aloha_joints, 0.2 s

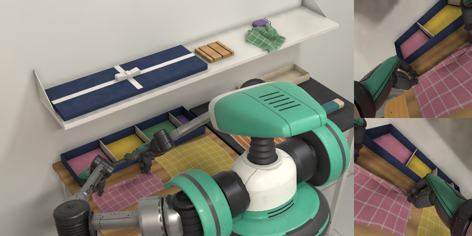R joints 100 9 -116 82 -126 59 -89, 570 49 808, -1 0 -100, 100 1 -1, 0, tips 17 38 125, 25 47 125, 6 46 125, -10 43 56, -22 42 51. L joints 82 58 -94 100 47 -51 59, 570 238 805, -2 -1 -100, -100 1 2, 0, tips 15 -36 125, 23 -50 126, 8 -49 126, -10 -43 56, -22 -41 51. Torso joints 231. Base. Camera -683 749 2119, 66 -44 -60, -55 -83 0
[1.435, 1.012, -1.642, 1.748, 0.822, -0.888, 1.028, 0.00, 0.015, -0.036, 0.125, 0.023, -0.050, 0.126, 0.008, -0.049, 0.126, -0.010, -0.043, 0.056, -0.022, -0.041, 0.051, 1.738, 0.150, -2.028, 1.423, -2.191, 1.026, -1.549, 0.00, 0.017, 0.038, 0.125, 0.025, 0.047, 0.125, 0.006, 0.046, 0.125, -0.010, 0.043, 0.056, -0.022, 0.042, 0.051, 0.231, 0.000, 0.000, 0.000]

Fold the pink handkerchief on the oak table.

[1.416, 0.977, -1.644, 1.691, 0.807, -0.860, 1.027, 0.01, 0.016, -0.048, 0.121, 0.023, -0.048, 0.125, 0.006, -0.047, 0.123, -0.010, -0.041, 0.058, -0.022, -0.041, 0.053, 1.708, 0.131, -2.037, 1.359, -2.203, 0.992, -1.565, 0.00, 0.016, 0.047, 0.121, 0.023, 0.047, 0.124, 0.006, 0.048, 0.123, -0.010, 0.042, 0.058, -0.022, 0.041, 0.052, 0.231, 0.000, 0.000, 0.000]
